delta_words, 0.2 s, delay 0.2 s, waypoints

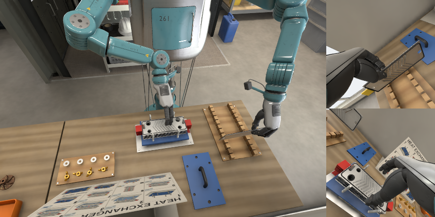R 22 578 424, -2 100 -9, 20 -8 -98, 85, tips 16 -3 125, 24 98 125, 7 97 125. L 364 551 335, -10 99 12, -20 -14 97, 0, tips 16 -44 124, 24 -57 125, 7 -56 125. Base. Camera 733, 1 79 62, 100 -2 0

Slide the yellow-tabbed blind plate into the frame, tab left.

R right 41 up 75 away 46 tipnear 16 ccw 9 tipright 3 open 2t499499500i500500500m500501500 L left 107 up 34 away 51 tipaway 24 ccw 7 tipleft 19t502484493i498509497m499508496 B500500500
